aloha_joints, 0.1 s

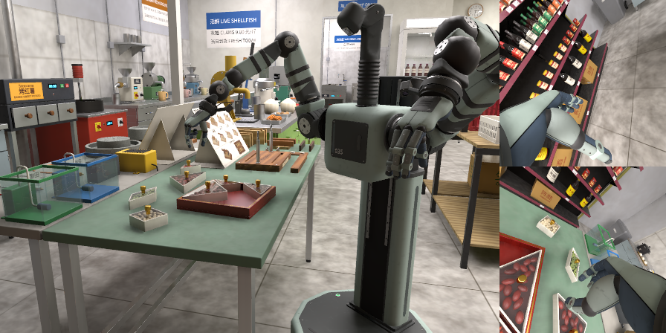R joints 170 13 -23 114 -6 -17 -19, 483 -363 182, 0 0 -100, 100 -9 0, 22, tips 12 15 104, 13 63 106, 5 36 62, -8 34 55. L joints 170 49 17 85 56 -28 -59, 502 450 263, 1 -1 -100, -100 -8 -1, 81, tips 13 10 103, 18 -89 104, 3 -89 105, -11 -90 102. Torso joints 568. Base. Camera 1069 806 411, -55 -80 -23, -82 57 0
[2.975, 0.847, 0.301, 1.480, 0.973, -0.481, -1.021, 1.00, 0.013, 0.010, 0.103, 0.018, -0.089, 0.104, 0.003, -0.089, 0.105, -0.011, -0.090, 0.102, 2.964, 0.221, -0.402, 1.992, -0.106, -0.289, -0.330, 0.27, 0.012, 0.015, 0.104, 0.013, 0.063, 0.106, 0.005, 0.036, 0.062, -0.008, 0.034, 0.055, 0.568, 0.000, 0.000, 0.000]

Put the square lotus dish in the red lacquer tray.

[2.973, 0.846, 0.301, 1.479, 0.972, -0.482, -1.022, 1.00, 0.013, 0.010, 0.103, 0.018, -0.089, 0.104, 0.003, -0.089, 0.105, -0.011, -0.090, 0.102, 2.950, 0.219, -0.390, 1.984, -0.104, -0.285, -0.320, 0.27, 0.012, 0.015, 0.104, 0.013, 0.063, 0.106, 0.005, 0.036, 0.062, -0.008, 0.034, 0.055, 0.568, 0.000, 0.000, 0.000]
